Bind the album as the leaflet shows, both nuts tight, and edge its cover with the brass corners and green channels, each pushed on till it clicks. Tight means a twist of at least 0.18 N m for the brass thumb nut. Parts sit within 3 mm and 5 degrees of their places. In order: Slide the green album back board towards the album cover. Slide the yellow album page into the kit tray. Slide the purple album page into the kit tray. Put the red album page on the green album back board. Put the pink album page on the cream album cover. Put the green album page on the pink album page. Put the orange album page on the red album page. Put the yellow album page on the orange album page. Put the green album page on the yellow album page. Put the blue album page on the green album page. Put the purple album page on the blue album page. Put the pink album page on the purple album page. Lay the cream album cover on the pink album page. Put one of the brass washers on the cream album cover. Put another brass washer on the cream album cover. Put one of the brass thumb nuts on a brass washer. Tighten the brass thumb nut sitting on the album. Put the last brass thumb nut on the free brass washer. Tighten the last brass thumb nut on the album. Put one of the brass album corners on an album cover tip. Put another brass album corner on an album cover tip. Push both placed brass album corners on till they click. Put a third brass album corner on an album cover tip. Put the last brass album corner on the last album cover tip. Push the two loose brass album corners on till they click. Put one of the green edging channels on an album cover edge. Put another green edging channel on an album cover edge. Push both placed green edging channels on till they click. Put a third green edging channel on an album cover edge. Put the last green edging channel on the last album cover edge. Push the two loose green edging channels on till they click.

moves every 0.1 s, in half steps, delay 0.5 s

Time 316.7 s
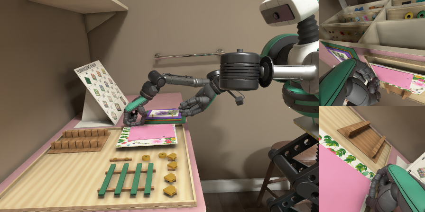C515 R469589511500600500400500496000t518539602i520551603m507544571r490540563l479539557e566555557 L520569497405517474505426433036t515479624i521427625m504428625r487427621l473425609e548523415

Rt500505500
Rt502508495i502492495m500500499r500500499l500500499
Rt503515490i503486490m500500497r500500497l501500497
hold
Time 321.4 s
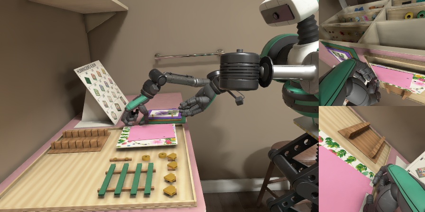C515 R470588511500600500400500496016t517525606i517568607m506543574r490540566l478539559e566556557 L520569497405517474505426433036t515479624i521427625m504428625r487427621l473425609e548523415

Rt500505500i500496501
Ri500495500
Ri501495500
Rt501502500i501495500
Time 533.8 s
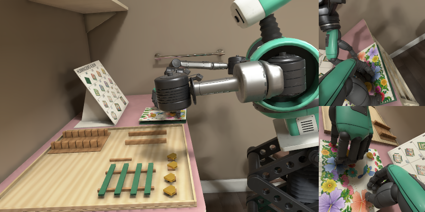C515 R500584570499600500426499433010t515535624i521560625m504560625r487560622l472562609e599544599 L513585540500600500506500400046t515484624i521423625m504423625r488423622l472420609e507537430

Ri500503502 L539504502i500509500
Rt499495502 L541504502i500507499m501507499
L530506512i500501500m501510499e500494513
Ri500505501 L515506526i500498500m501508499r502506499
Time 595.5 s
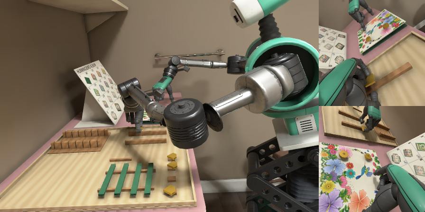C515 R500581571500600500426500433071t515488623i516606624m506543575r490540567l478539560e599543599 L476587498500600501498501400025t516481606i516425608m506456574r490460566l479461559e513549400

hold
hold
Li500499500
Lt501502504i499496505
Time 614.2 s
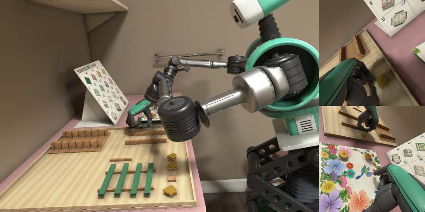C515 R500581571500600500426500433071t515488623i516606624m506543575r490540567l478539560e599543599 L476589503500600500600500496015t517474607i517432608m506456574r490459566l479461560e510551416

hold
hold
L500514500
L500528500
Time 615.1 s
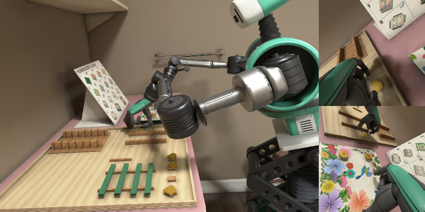C515 R501581571500600500426500433071t515488623i516606624m506543575r490540567l478539560e599543599 L475591506500600500600500497024t516480606i516426608m506456574r490459566l479461560e510552420

hold
hold
hold
hold
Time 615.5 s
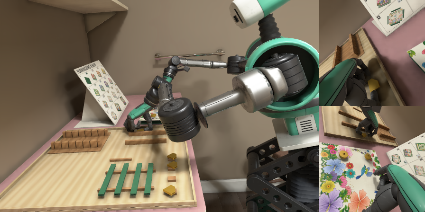C515 R501581571500600500426500433071t515488623i516606624m506543575r490540567l478539560e599543599 L475594506500600500600500498024t516480606i516426607m506456574r490459566l479461560e510553420

Lt500501500
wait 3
Li500501501
hold
L502504501
Li500500502
Lt500498500i500503501
Lt500496500i500505501
L502504501i501505500
Li501505500
L503502499t501497500i501505500
hold
L500502500500498500500t501497500i500504501
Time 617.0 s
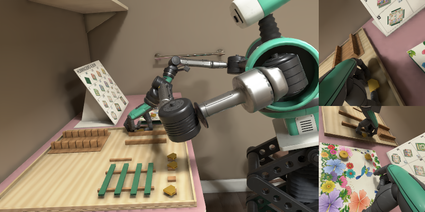C515 R501581571500600500426500433071t515488623i516606624m506543575r490540567l478539560e599543599 L474594506500600500600500498023t516480606i517427608m506456574r490459566l479461560e510553420

L500502500t500497500i500504501
L500502500500500500500t500501500i499500500
Lt500499499i500502499m500500499r500500499l500500499
L501504498t500497498i501503498m500500497r500500497l500500497
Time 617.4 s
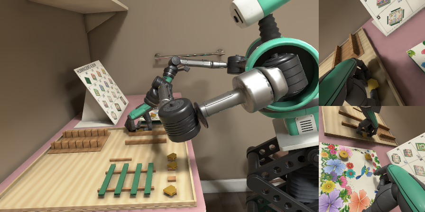C515 R501581571500600500426500433071t515488623i516606624m506543575r490540567l478539560e599543599 L475594506500600500600500497016t517476606i518433607m506456574r490459566l479461560e510554420

Ll501500497
Lt500496499i501504499m500500497r500500497
Li500505499m500500497r500500497l501499497
L500502500m500500497
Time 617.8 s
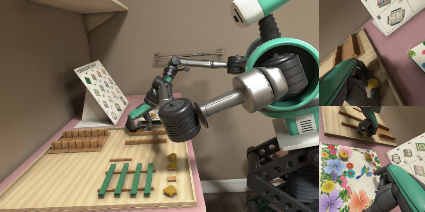C515 R501581571500600500426500433071t515488623i516606624m506543575r490540567l478539560e599543599 L475594506500600500600500498014t517475606i518435607m506456574r490459566l479461559e510554420

Lm500500497r500500497
L500500500m500500497r500499497l500500498
L500498500
L500496500m500500497r500499497l500499498
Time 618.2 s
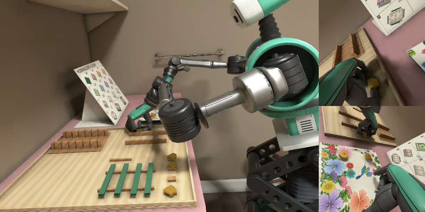C515 R501581571500600500426500433071t515488623i516606624m506543575r490540567l478539560e599543599 L475594506500600500600500498012t517473606i518435607m506456570r490459562l479461556e510554420

L500494500
L500490500
L500486500m500499498r500499499l500499499
L500484500
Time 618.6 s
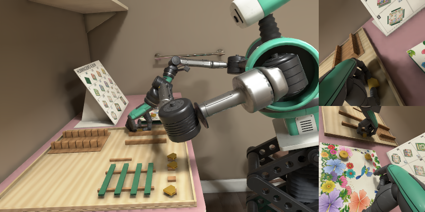C515 R501581571500600500426500433071t515488623i516606624m506543575r490540567l478539560e599543599 L475594506500600500600500498012t517473607i518435607m506456566r490459559l479460553e510554420

L500484500t500497499i500504499m500499500
L500484500t500497500i500503500m500499500
L500486500t500497501i500502502m500501511r500502510l501502509
Lt500496502i500502502
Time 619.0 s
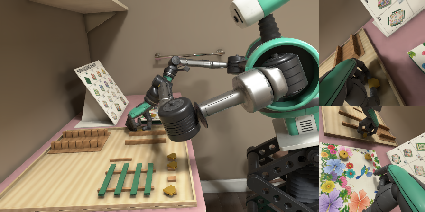C515 R501581571500600500426500433071t515488623i516606624m506543575r490540567l478539560e599543599 L475592506500600500600500498009t517471605i518439606m506456564r490458557l479459552e510553420

Lt500496501i500503501m500501509
Lt500496500i500505500
Lt500497500i500505500
Lt500497500i500504500
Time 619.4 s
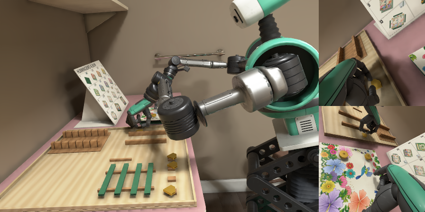C515 R500581571500600500426500433071t515488623i516606624m506543575r490540567l478539560e599543599 L475589506500600500600500498004t517468605i519442606m506455565r490458558l479459553e510552420

Lt500501500i500498500
L501500496500498500500t500507501i499489500
L502500492500496500500t500512501i498484500
L502500492500496500500t499513499i497482500
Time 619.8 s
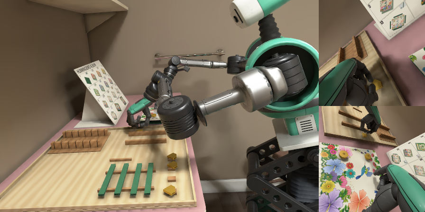C515 R500581571500600500426500433071t515488623i516606624m506543575r490540567l478539560e599543599 L475589506500600500600500498000t517464606i519446608m506457574r490460566l479461560e510552420

Lt499511500i498488500
Lt499507500
Lt500504500
hold
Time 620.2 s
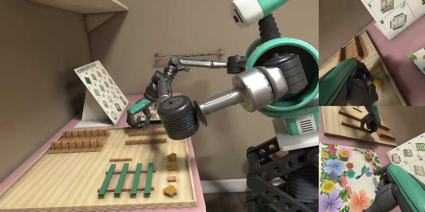C515 R500581571500600500426500433071t515488623i516606624m506543575r490540567l478539560e599543599 L475589506500600500600500499006t517469607i518438608m506456574r490460566l479461560e510552420

L498508499500502500500
L494520500500506500500
L492524500500506500500
L496518499
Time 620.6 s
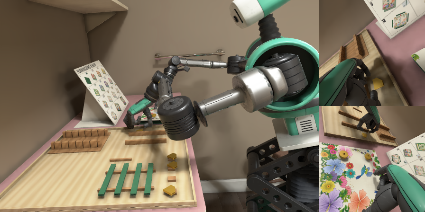C515 R500581571500600500426500433071t515488623i516606624m506543575r490540567l478539560e599543599 L475589505500600500600500500023t516479607i516426608m506456574r490460566l479461560e510552420

L500512500
L500508500
L500506500
hold
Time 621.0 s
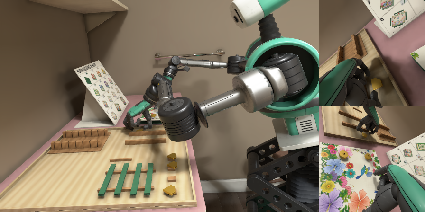C515 R501581571500600500426500433071t515488623i516606624m506543575r490540567l478539560e599543599 L474592505500600500600500498024t517480606i516426608m506456574r490460566l479461560e510553419

hold
Li500501500
Lt500496500i500505500
hold
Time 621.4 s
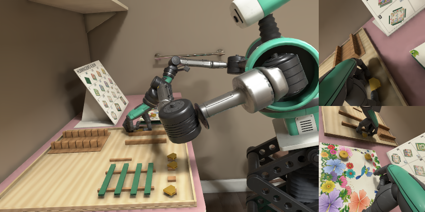C515 R501581571500600500426500433071t515488623i516606624m506543575r490540567l478539560e599543599 L473594505500600500600500497024t517480606i516426608m506456574r490460566l479461560e511554419

hold
Lt500497500i500504501
L500500500i500504501
Lt500497500i500504501
L503502499t501497500i501505500
L503502499t501499500i501505500
